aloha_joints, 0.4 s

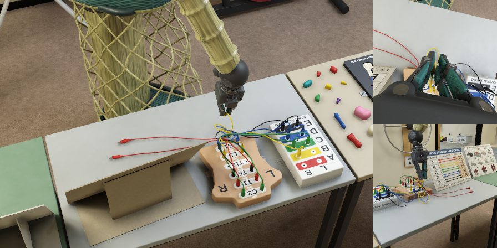R joints 134 31 -2 112 -20 -37 44, 586 -372 155, -23 24 -94, 74 67 -1, 11. Torso joints 767. Camera 1133 -1498 1464, -35 57 -74, 86 50 -2
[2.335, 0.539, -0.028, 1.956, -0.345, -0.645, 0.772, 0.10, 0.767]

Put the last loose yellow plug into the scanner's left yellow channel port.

[2.296, 0.274, -0.020, 1.920, -0.295, -0.401, 1.319, 0.00, 0.769]
